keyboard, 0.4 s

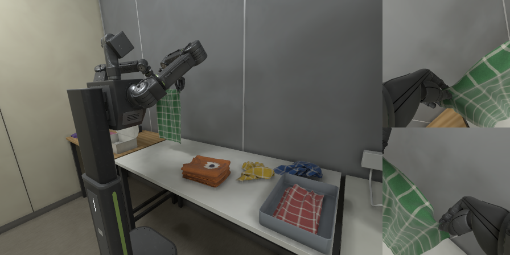R -89 60 1283, 1 100 10, 60 -8 79, 0, tips 13 34 105, 19 42 106, 5 42 106, -10 38 102, -23 40 92. L -254 52 1431, 5 100 5, -67 7 -74, 0, tips 14 -42 104, 17 -48 107, 3 -37 105, -11 -38 102, -23 -40 91. Base. Camera 547, -2 25 97, 100 6 0

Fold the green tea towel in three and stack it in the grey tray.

R> r6 s2 e2 thumb -1 -1 1 L> d1 r7 e1
